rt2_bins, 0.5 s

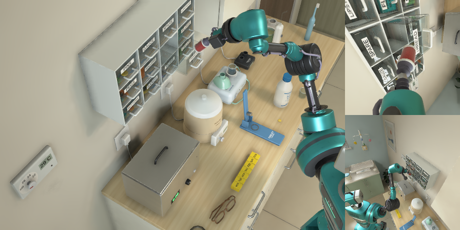R 367 -441 649, 56 -51 -65, -48 44 -76, 0. Camera 636 453 1466, -11 -62 -78, -98 21 -3

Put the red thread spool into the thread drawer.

0 161 95 109 146 147 130 255
